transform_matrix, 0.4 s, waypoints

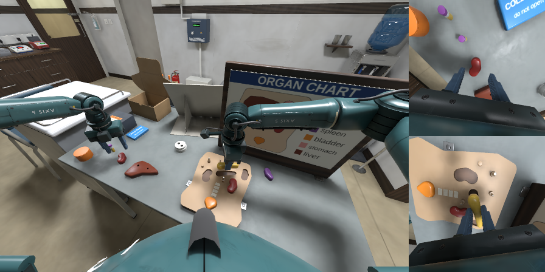R 417 -85 80, 1 0 -100, 100 2 1, 20. L 505 367 70, 1 0 -100, 34 -94 0, 54. Base. Head 0 42. Camera 113 0 492, 74 0 -67, 0 -100 0
right matrix: -0.016 1.000 0.007 0.417 1.000 0.016 0.001 -0.085 0.001 0.007 -1.000 0.080; gripper: 0.020
left matrix: 0.939 0.344 0.006 0.505 0.344 -0.939 -0.001 0.367 0.006 0.003 -1.000 0.070; gripper: 0.054
base: 0.000 0.000 0.000
head: -0.001 0.733

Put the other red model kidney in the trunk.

right matrix: -0.022 1.000 0.008 0.417 1.000 0.022 0.002 -0.085 0.002 0.008 -1.000 0.076; gripper: 0.016
left matrix: 0.939 0.344 0.007 0.504 0.344 -0.939 0.000 0.366 0.006 0.003 -1.000 0.071
